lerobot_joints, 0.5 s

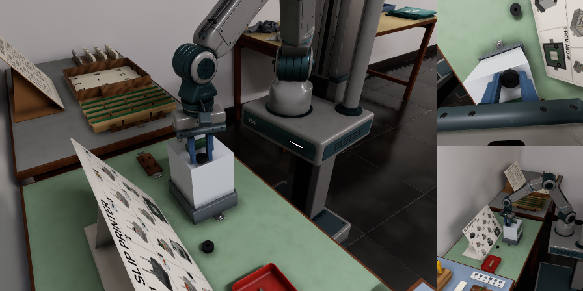R joints -38 27 -30 106 17 51 111, 527 124 193, 0 0 -100, 94 -35 0, 29. Torso joints 494. Base. Camera 853 615 610, -51 -66 -55, -78 62 -2
{"j1.pos": -38.2, "j2.pos": 27.3, "j3.pos": -29.9, "j4.pos": 106.0, "j5.pos": 17.0, "j6.pos": 51.1, "j7.pos": 111.0, "grip.pos": 26, "t1.pos": 494.2, "forward.pos": 0.0, "left.pos": 0.0, "turn_left.pos": 0.0}

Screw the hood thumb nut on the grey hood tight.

{"j1.pos": -43.4, "j2.pos": 28.6, "j3.pos": -36.7, "j4.pos": 106.3, "j5.pos": 21.3, "j6.pos": 51.6, "j7.pos": 137.7, "grip.pos": 40, "t1.pos": 494.3, "forward.pos": 0.0, "left.pos": 0.0, "turn_left.pos": 0.0}
